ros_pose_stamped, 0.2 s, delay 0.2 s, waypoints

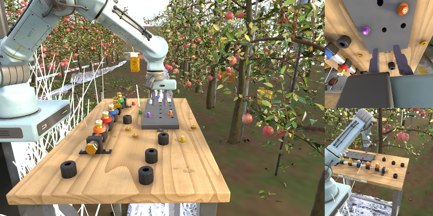R 622 -36 938, -1 1 -100, 100 0 -1, 30. Camera 638 -800 1155, 1 95 -30, 100 -1 0
pose: {position: {x: 0.6217, y: -0.0359, z: 0.9380}, orientation: {x: -0.708, y: -0.706, z: 0.001, w: 0.004}}
gripper: {position: 0.0301}

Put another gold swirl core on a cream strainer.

pose: {position: {x: 0.7131, y: -0.0777, z: 0.9155}, orientation: {x: -0.708, y: -0.706, z: 0.000, w: 0.001}}
gripper: {position: 0.0307}
